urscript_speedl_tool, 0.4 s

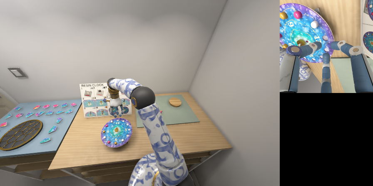R -170 586 447, 4 96 -29, 68 19 71, 23, tips 0 -20 147, 17 9 147, -17 9 147. Base. Camera 705, 0 64 77, 100 0 0

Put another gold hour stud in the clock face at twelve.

speedl(in_tool([-0.055, 0.162, 0.000, -0.01, 0.00, -0.60]), a=5)
rq_move(209)
set_thumb([0.000, 0.000, 0.000])
set_index([0.000, 0.000, 0.000])
set_middle([0.000, 0.000, 0.000])
set_base([0.000, 0.000, 0.000])
